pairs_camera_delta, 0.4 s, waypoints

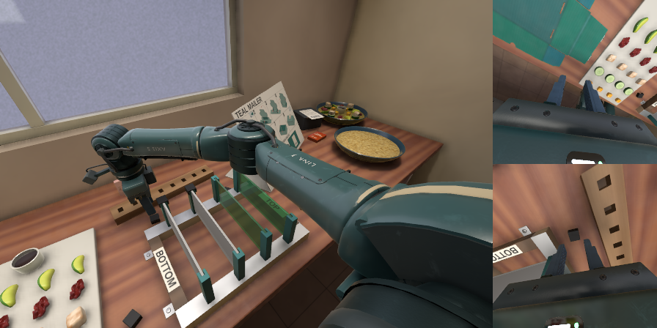R -270 115 570, 8 78 62, -48 -52 71, 35. L -522 274 95, 0 81 59, 59 -48 66, 35. Base. Camera 494, 0 -81 -59

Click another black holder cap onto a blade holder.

R: position x=+0 y=+40 z=+29 rotation rx=+0.0 ry=+0.1 rz=+0.2 | L: position x=+0 y=+0 z=+0 | base forward=+0 left=+0 turn_left=+0.0
